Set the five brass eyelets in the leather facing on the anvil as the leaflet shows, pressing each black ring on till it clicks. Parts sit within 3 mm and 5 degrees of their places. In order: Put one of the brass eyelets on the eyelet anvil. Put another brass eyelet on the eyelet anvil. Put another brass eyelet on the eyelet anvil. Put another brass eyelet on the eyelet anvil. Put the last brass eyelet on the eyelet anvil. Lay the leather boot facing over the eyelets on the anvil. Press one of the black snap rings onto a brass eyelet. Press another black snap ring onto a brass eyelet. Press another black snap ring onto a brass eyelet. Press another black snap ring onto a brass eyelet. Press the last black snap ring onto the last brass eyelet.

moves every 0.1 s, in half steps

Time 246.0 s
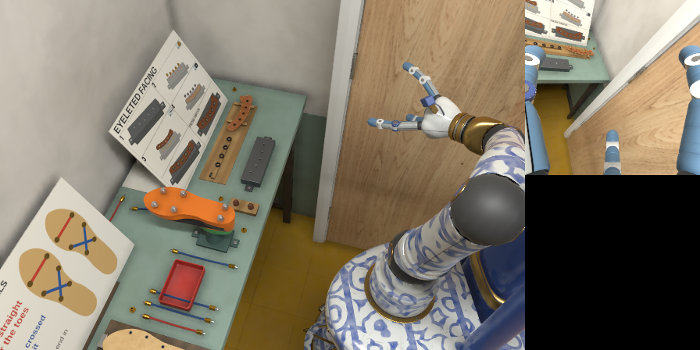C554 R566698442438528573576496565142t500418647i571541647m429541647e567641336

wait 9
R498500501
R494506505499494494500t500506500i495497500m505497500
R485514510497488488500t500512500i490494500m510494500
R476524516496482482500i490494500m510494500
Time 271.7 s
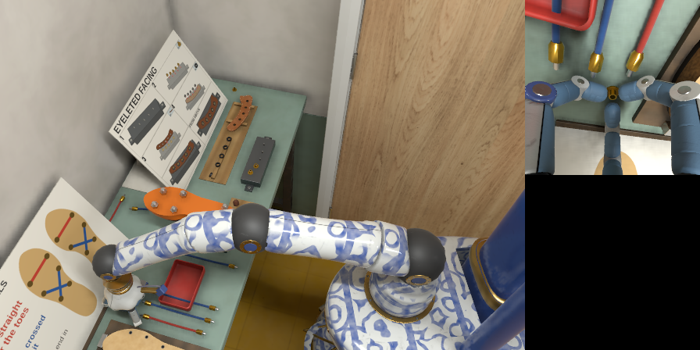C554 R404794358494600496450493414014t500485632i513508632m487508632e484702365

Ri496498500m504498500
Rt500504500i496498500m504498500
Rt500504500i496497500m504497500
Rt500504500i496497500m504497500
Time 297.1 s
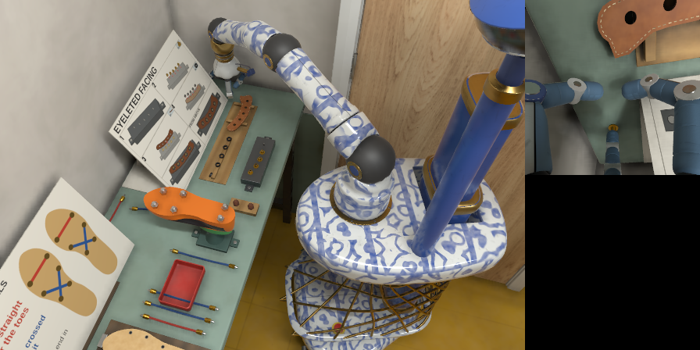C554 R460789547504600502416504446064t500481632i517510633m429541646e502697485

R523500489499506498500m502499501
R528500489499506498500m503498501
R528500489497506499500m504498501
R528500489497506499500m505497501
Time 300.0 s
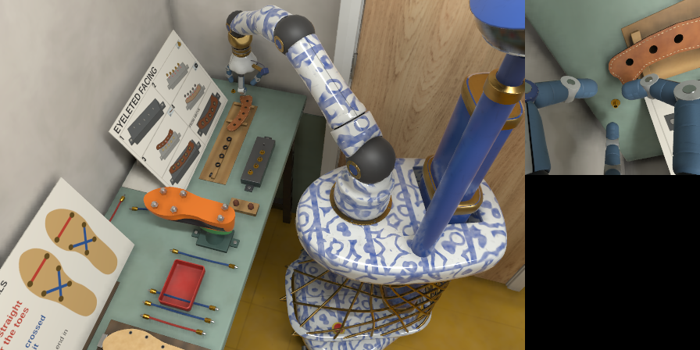C554 R471782545501600500406501465055t500475633i517510633m447531647e509684482

R458502529503506505500t500488506m511494500
R465504524503506505500m511494500
R471504518503504505500m510494498
R480504514502502504500m510494494
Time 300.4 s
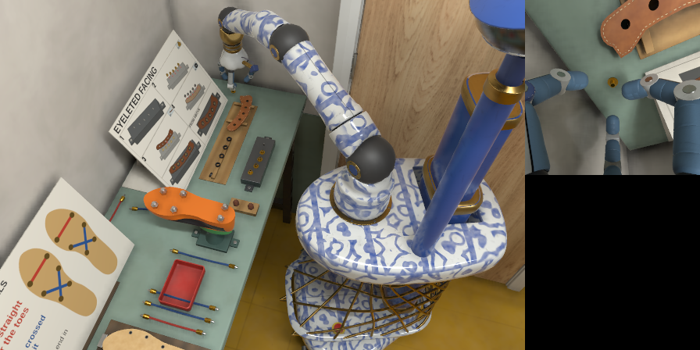C554 R463783550498600501405498469053t500463639i517510633m459524646e507692485

R487504511501502502500m510494490
Rm511493488
Rm510494491
R500500500m510494495
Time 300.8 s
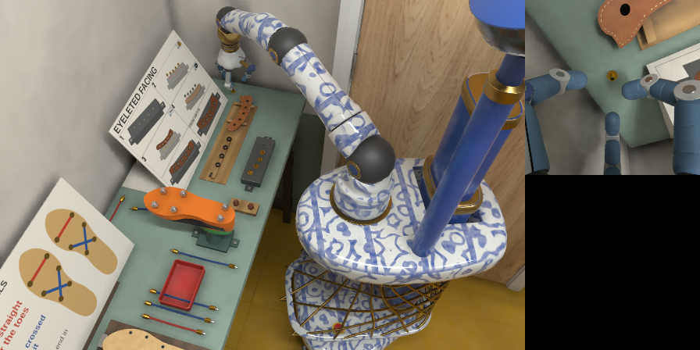C554 R462783551497600501405497470043t500462639i517510633m473516634e506694486

Rm509495499
Rm505497500
Rm504497500
Rt500506497i497498498m503498498
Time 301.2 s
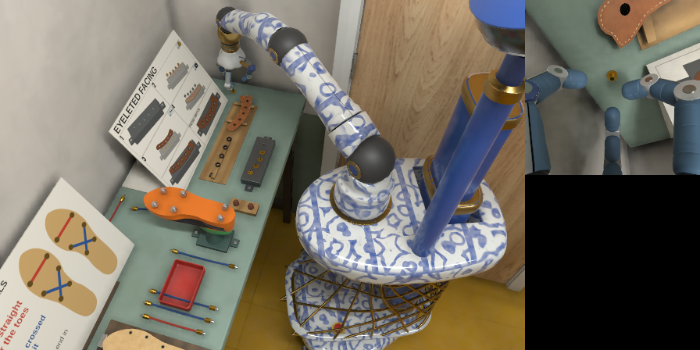C554 R462783551497600501405497469037t500462639i517510633m480511633e506694486

Rt500518489i486492491m514492491
Rt500508494i500501500m502499500
Rt500508497i503502502
Rt500503501
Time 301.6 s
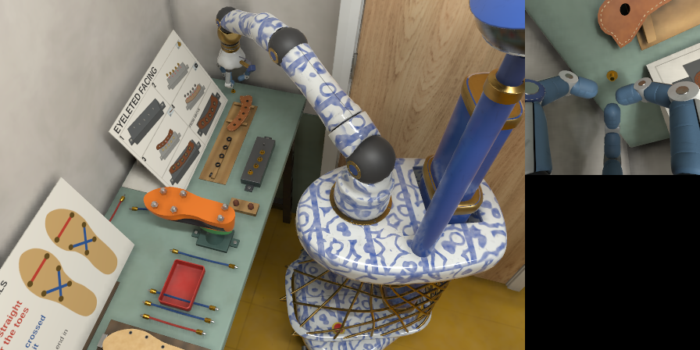C554 R462783551497600501405497469022t500474632i513508631m486508631e506694486

R500504500t500505501
R500508500t500504498i497498498m503498498
R500510500t500503500i501500500m499501500
R500508500
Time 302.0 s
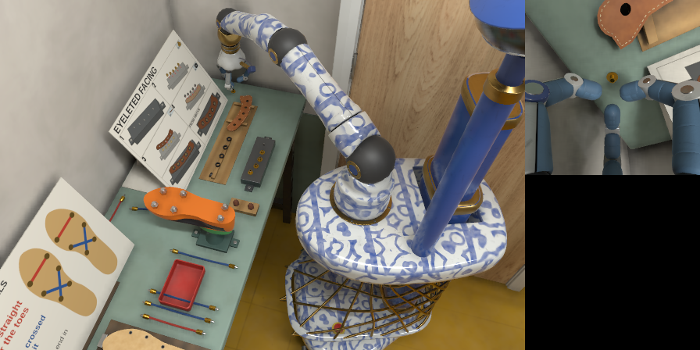C554 R462785551497600501405497469020t500479632i515508631m485508631e506695486

R500508500
R500510500
R500510500
R499510498
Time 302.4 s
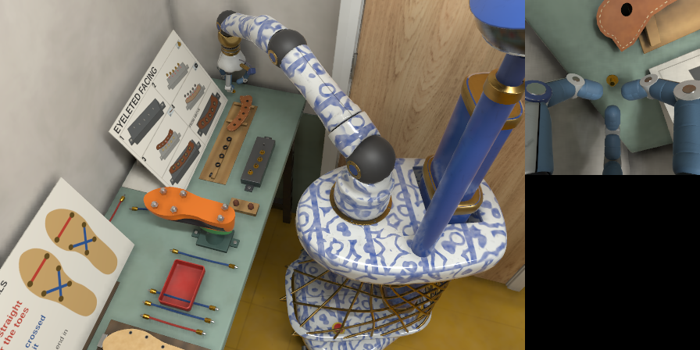C554 R462787551497600501405497469023t500480633i517509632m483510632e506696486

R500508500
R500508500
hold
hold
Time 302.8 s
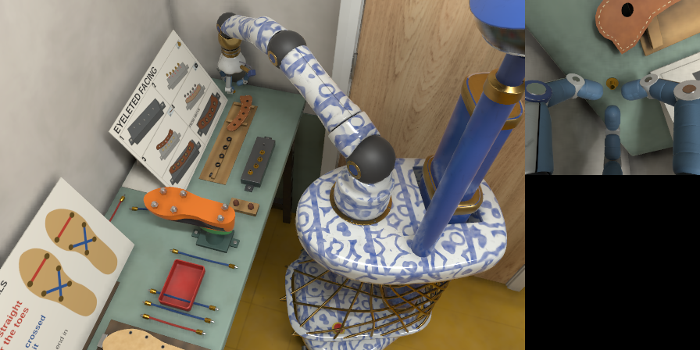C554 R462788551497600501405497469023t500480633i517509632m483510632e505697487

hold
R503512501
R504526503
R502528504
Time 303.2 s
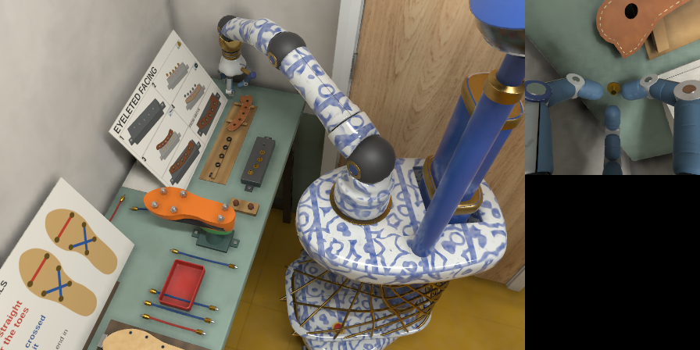C554 R462791551497600501405497469023t500480633i517509632m483510632e505698487

R501522502
R500512500
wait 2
Rt500503500i498499500m502499500
Rt500505500i496498500m504498500
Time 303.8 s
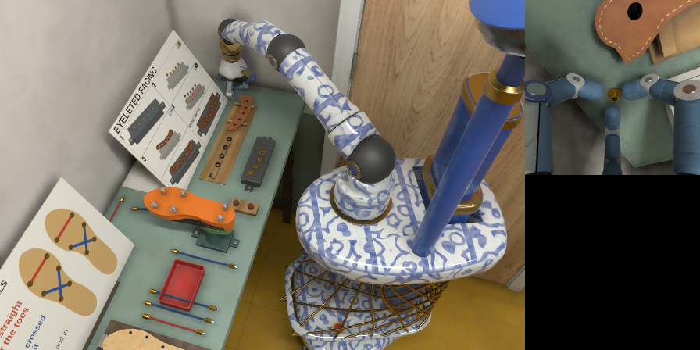C554 R462794551497600501405497469023t500480633i517509632m483510632e505700488

hold
Rt500504500i496498500m504498500
Rt500504500i496498500m504498500
Rt500504500i496498500m504498500
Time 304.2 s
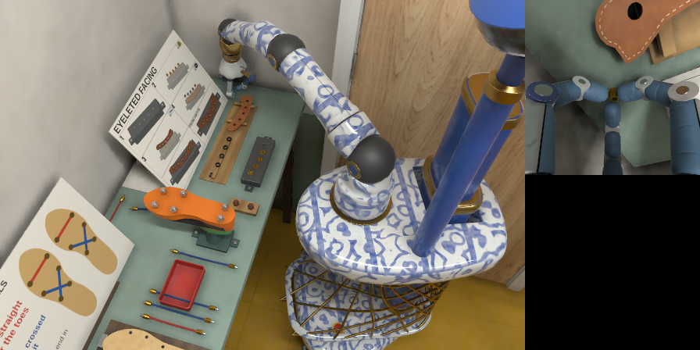C554 R462794551497600501405497469012t500487633i512507632m487508632e505700488

Rt500504500i496498500m504497500
Rt500504500i496498500m504497500
Rt500505500i496498500m504497500
Rt500505500i501500500m500501500
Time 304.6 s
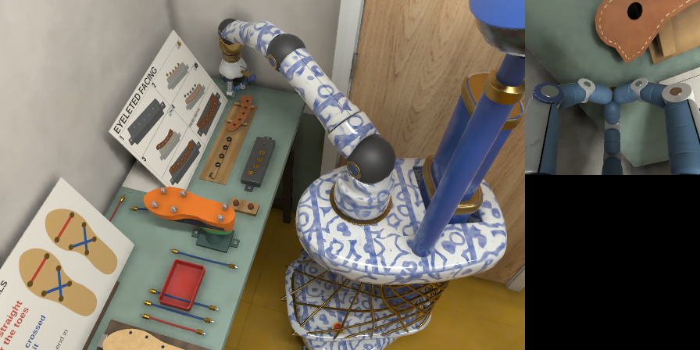C554 R462794551497600501405497469003t500491633i508505633m491505633e505700488

R502498499t500500499i499499499m501500499
R503484492500498500500t500501498i496498497m504498497
R508466480500496500500t500501497i494497496m506496496
R518458454500488500500t500503497i494497496
